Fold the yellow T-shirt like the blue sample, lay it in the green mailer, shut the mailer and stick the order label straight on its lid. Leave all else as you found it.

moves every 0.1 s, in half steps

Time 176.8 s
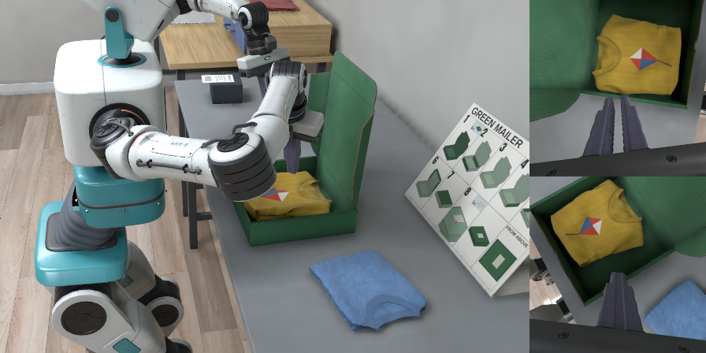C530 R519662533511593535592503462000e493607436 L511662598526595483415514450011e441599664

R505522522497472486500 L500522487499510494500
R507522521497472486500 L501524484501510493500e502500499
R506520524496472484500 L501522484501510493496e502500499
R505520522496472484500 L499522485501512493500
R506520524496472484500 L500524487501512493489
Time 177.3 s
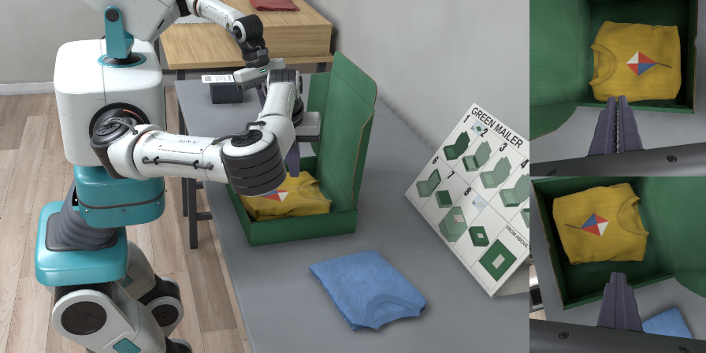C530 R521668539515593535599488489000e497608441 L511668594530593481411520459000e442600664

R506520524496472484500 L501522484501510493500
R506520524496472484500 L501522484499510494500
R506520524496472484500 L499522485499512494500
R505520522495472487500 L500520487501510493500
R502512512498484492500 L500514491501506497500
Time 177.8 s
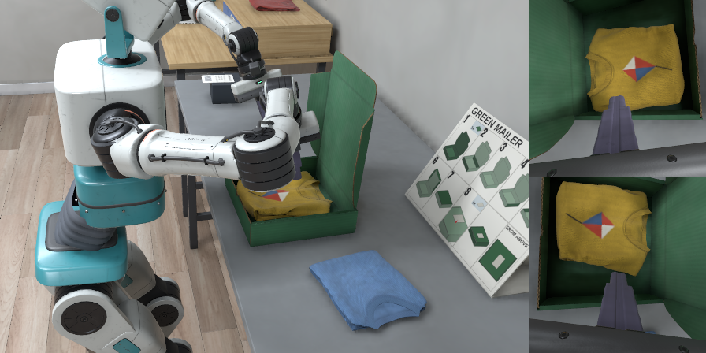C530 R522674545519592535595474516000e502610446 L511674590534591478409526468000e443603665

L501504497500502500500
R500500500500500500500
R500500500
L500500500
R502502499 L500502500501500502540
